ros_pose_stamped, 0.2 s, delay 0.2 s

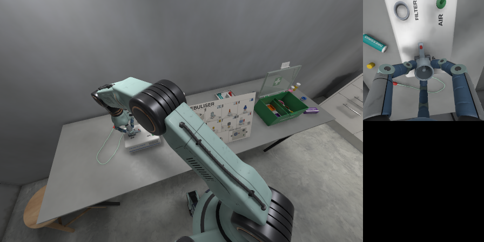R 449 418 127, -7 -5 -100, -88 48 3, 34, tips 0 -24 145, 23 12 146, -22 13 146. Base. Camera 41 195 731, 56 -11 -82, -20 -98 0
pose: {position: {x: 0.4492, y: 0.4179, z: 0.1269}, orientation: {x: 0.509, y: -0.859, z: 0.005, w: 0.042}}
gripper: {position: 0.0342}
thumb: {thumb_x: 0.0000, thumb_y: -0.0243, thumb_z: 0.1452}
index: {index_x: 0.0226, index_y: 0.0123, index_z: 0.1460}
middle: {middle_x: -0.0218, middle_y: 0.0129, middle_z: 0.1456}
base: {forward: 0.0000, left: 0.0000, turn_left: 0.000}

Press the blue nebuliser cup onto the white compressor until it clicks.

pose: {position: {x: 0.4491, y: 0.4183, z: 0.1244}, orientation: {x: 0.509, y: -0.859, z: 0.005, w: 0.042}}
gripper: {position: 0.0393}
thumb: {thumb_x: 0.0000, thumb_y: -0.0264, thumb_z: 0.1450}
index: {index_x: 0.0243, index_y: 0.0136, index_z: 0.1454}
middle: {middle_x: -0.0236, middle_y: 0.0142, middle_z: 0.1451}
